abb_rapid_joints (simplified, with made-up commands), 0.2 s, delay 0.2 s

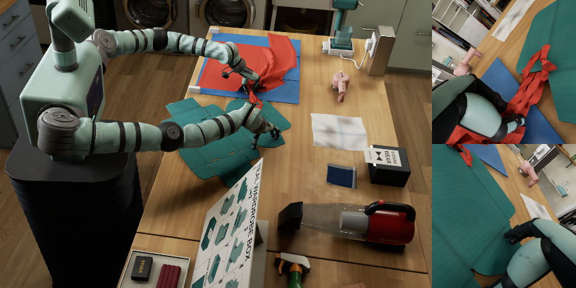R joints 80 0 -43 26 67 -56 13, 648 85 913, 2 2 -100, 79 61 3, 81, tips 13 -9 103, 18 89 104, 2 89 105. L joints 47 62 -39 77 74 -56 29, 616 390 920, 9 5 -99, -99 14 -8, 0, tips 23 -25 103, 17 -36 103, 5 -30 101. Torso joints 275. Base. Camera 476 -1103 1966, 0 74 -67, 100 2 2
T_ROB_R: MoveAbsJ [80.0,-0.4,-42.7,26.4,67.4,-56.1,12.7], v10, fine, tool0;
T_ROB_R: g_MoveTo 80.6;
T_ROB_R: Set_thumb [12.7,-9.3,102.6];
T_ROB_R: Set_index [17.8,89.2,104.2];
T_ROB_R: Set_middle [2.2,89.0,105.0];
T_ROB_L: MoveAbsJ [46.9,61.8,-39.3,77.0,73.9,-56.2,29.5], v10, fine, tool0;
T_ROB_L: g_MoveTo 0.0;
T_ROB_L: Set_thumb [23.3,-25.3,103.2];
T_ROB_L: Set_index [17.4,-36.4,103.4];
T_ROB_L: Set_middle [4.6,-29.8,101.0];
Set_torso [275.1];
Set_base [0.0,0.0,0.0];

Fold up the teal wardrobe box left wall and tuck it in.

T_ROB_R: MoveAbsJ [81.8,-3.3,-41.7,18.2,68.9,-53.3,7.3], v200, fine, tool0;
T_ROB_R: g_MoveTo 70.8;
T_ROB_R: Set_thumb [12.7,-6.3,102.6];
T_ROB_R: Set_index [17.8,89.0,104.3];
T_ROB_R: Set_middle [1.3,81.7,107.4];
T_ROB_L: MoveAbsJ [48.0,60.9,-39.4,74.0,74.6,-55.9,26.9], v60, fine, tool0;
T_ROB_L: Set_thumb [15.8,-49.0,92.8];
T_ROB_L: Set_index [14.5,-20.0,93.5];
T_ROB_L: Set_middle [4.7,-27.3,99.4];
